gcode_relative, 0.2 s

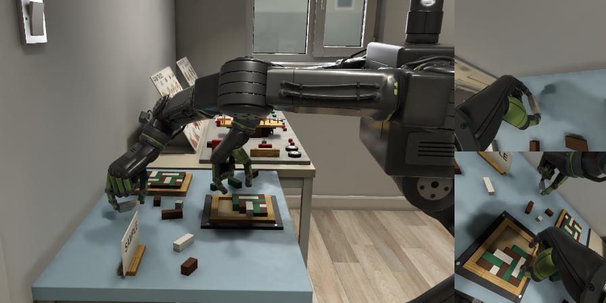R 398 -33 57, -29 -4 -96, 95 13 -29, 28, tips 15 17 124, 15 77 125, 6 43 74, -10 40 66, -22 39 59. L 633 65 43, 0 0 -100, -75 -66 0, 28, tips 15 -17 124, 15 -75 125, 6 -45 63, -10 -42 57, -22 -41 51. Base. Camera 318 911 419, 10 -95 -28, -99 -11 1

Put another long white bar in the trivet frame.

T1 G91 G1 X-6.0 Y-42.1 Z8.6 A0.4 B-2.9 C10.4 S32.0
T2 G91 G1 X-39.0 Y-17.1 Z12.8 A-0.1 B-0.1 C9.2 S12.8
T2 M100 (index) 0.7 1.1 -0.1
T2 M100 (ring) -0.4 -1.1 -0.6
